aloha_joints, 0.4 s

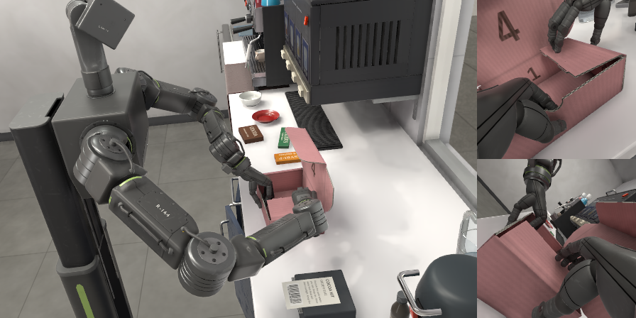R joints 54 46 -71 88 128 -43 -84, 517 -82 959, 15 45 -88, 0 89 45, 70, tips 13 -2 105, 18 81 105, 3 81 105, -10 81 102, -23 80 90. L joints 52 40 -85 124 19 -65 92, 423 18 923, -2 -34 -94, -99 10 -2, 0, tips 12 -35 103, 15 -45 104, 3 -44 104, -10 -42 102, -24 -43 92. Torso joints 797. Base. Camera 315 -1042 1725, 4 86 -51, 99 -10 -8
[0.901, 0.704, -1.483, 2.167, 0.327, -1.143, 1.598, 0.00, 0.012, -0.035, 0.103, 0.015, -0.045, 0.104, 0.003, -0.044, 0.104, -0.010, -0.042, 0.102, -0.024, -0.043, 0.092, 0.950, 0.801, -1.246, 1.539, 2.230, -0.759, -1.460, 0.87, 0.013, -0.002, 0.105, 0.018, 0.081, 0.105, 0.003, 0.081, 0.105, -0.010, 0.081, 0.102, -0.023, 0.080, 0.090, 0.797, 0.000, 0.000, 0.000]

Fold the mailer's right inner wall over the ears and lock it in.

[0.893, 0.700, -1.488, 2.161, 0.322, -1.143, 1.601, 0.00, 0.011, -0.056, 0.092, 0.017, -0.031, 0.098, 0.004, -0.038, 0.102, -0.011, -0.040, 0.101, -0.024, -0.043, 0.092, 1.126, 0.794, -1.454, 1.633, 1.911, -0.688, -1.182, 0.25, 0.015, 0.036, 0.101, 0.017, 0.060, 0.105, 0.003, 0.070, 0.104, -0.010, 0.074, 0.102, -0.023, 0.076, 0.092, 0.797, 0.000, 0.000, 0.000]
